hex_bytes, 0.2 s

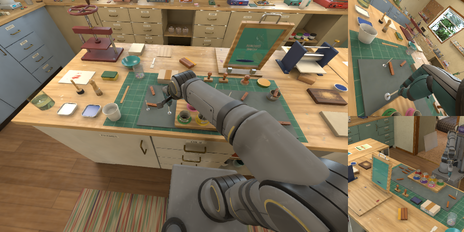R -24 424 374, 1 100 2, -41 -1 91, 0, tips 12 31 105, 14 43 105, 5 37 61. Base. Head 6 54. Camera 573, 0 81 58, 100 0 0

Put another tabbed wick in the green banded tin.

64972381A80E7D9802FF1800800800800800800800800800800800800800800
